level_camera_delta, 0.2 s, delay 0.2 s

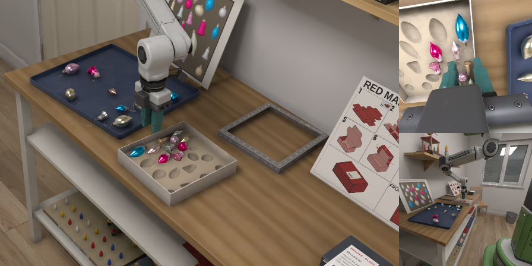R -46 991 1393, 1 100 0, -70 1 71, 29. Base. Camera 1087, 5 59 81, 100 -9 0

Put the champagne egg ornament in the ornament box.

R430505589500523500512 B500500500
